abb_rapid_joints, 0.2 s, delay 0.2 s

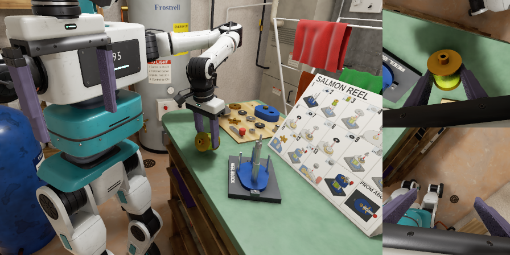R joints -7 136 40 122 -37 85 -130, 297 -226 290, 0 0 -100, 0 -100 0, 128. L joints 100 43 -105 130 -93 90 -19, 340 195 55, 5 19 -98, -97 26 0, 54. Torso joints 384. Base. Camera 670 -462 476, -46 76 -45, 85 52 1
T_ROB_R: MoveAbsJ [-6.9,136.0,40.1,121.9,-37.4,85.4,-130.3], vmax, fine, tool0;
T_ROB_R: g_MoveTo 128.0;
T_ROB_L: MoveAbsJ [99.8,43.2,-104.6,129.9,-92.9,90.0,-19.1], vmax, fine, tool0;
T_ROB_L: g_MoveTo 54.1;
Set_torso [383.9];
Set_base [0.0,0.0,0.0];

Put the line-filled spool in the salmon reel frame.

T_ROB_L: MoveAbsJ [96.9,58.2,-100.0,129.1,-86.3,80.0,-35.1], vmax, fine, tool0;
T_ROB_L: g_MoveTo 40.0;
Set_base [-0.2,0.0,0.0];
